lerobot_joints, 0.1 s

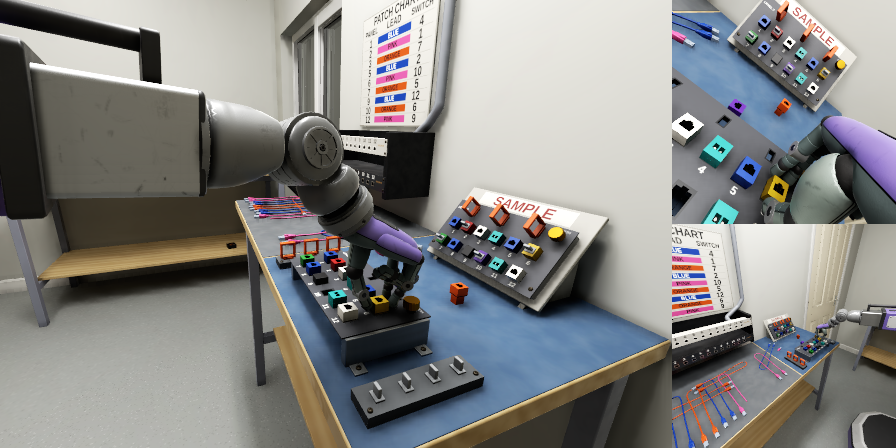R joints -22 85 71 -9 -48 18, 670 243 63, 1 3 -100, 99 14 2, 20, tips 15 28 122, 24 62 123, 6 63 123, -8 28 64, -17 31 56. Torso joints 692. Base. Camera 519 -119 285, 22 93 -29, 97 -23 2
{"j1.pos": -21.9, "j2.pos": 84.8, "j3.pos": 70.7, "j4.pos": -9.4, "j5.pos": -47.7, "j6.pos": 18.2, "grip.pos": 21, "thumb_x.pos": 15.4, "thumb_y.pos": 27.7, "thumb_z.pos": 122.3, "index_x.pos": 23.6, "index_y.pos": 62.3, "index_z.pos": 122.8, "middle_x.pos": 6.2, "middle_y.pos": 62.6, "middle_z.pos": 122.6, "ring_x.pos": -7.8, "ring_y.pos": 28.5, "ring_z.pos": 64.0, "little_x.pos": -17.4, "little_y.pos": 30.8, "little_z.pos": 55.8, "t1.pos": 691.7, "forward.pos": 0.0, "left.pos": 0.0, "turn_left.pos": 0.0}

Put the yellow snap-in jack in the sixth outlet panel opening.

{"j1.pos": -22.0, "j2.pos": 86.0, "j3.pos": 70.9, "j4.pos": -9.7, "j5.pos": -49.6, "j6.pos": 17.1, "grip.pos": 28, "thumb_x.pos": 15.4, "thumb_y.pos": 23.6, "thumb_z.pos": 121.8, "index_x.pos": 23.6, "index_y.pos": 67.4, "index_z.pos": 122.8, "middle_x.pos": 6.2, "middle_y.pos": 67.1, "middle_z.pos": 122.6, "ring_x.pos": -7.7, "ring_y.pos": 28.5, "ring_z.pos": 65.3, "little_x.pos": -16.9, "little_y.pos": 30.8, "little_z.pos": 56.8, "t1.pos": 691.7, "forward.pos": 0.0, "left.pos": -0.2, "turn_left.pos": 0.0}
